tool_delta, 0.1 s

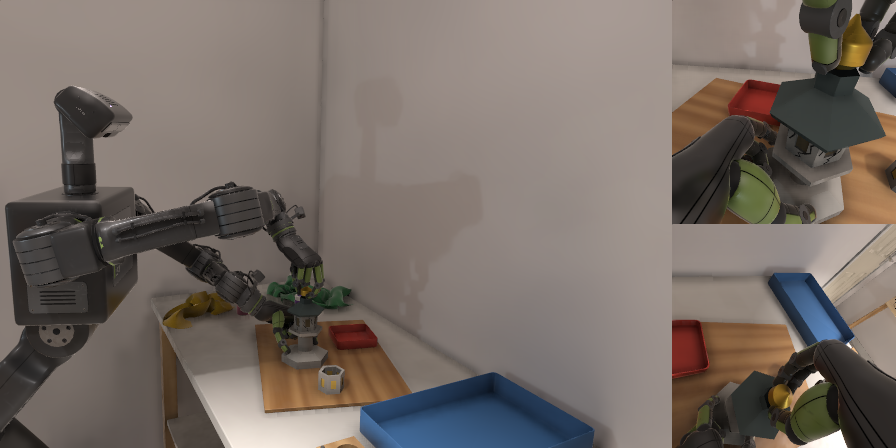R -62 386 1181, -3 100 2, 85 3 -53, 17, tips 15 32 123, 23 65 125, 6 63 124, -10 40 61, -21 40 56. L -75 530 1197, 45 74 -50, -75 1 -66, 47, tips 22 -5 124, 18 -91 125, 6 -44 71, -10 -41 63, -22 -40 57. Base. Camera 569, 1 18 98, 100 -3 0

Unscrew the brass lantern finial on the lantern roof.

R501501499500500444485t502525489i498485495m500490496r500500497l500500499 L492501506499498499485t493498500i498505500m500500500r500500500l500500500 B500500500
